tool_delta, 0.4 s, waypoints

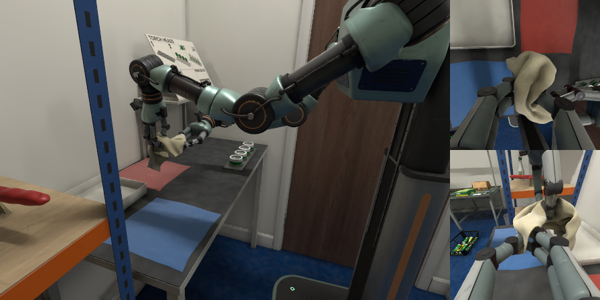R -132 269 790, -41 24 -88, -91 0 42, 0, tips 0 -6 145, 12 3 147, -12 0 146. L -205 252 750, 1 96 28, 42 -26 87, 0, tips 0 8 146, 12 -7 148, -12 -6 147. Base. Camera 1216, 1 34 94, 100 -3 0

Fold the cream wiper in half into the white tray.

R505500498501496500500t500528482i500475485m500477486 L496487507501501502500t500468479i500526485m500524486 B500500500
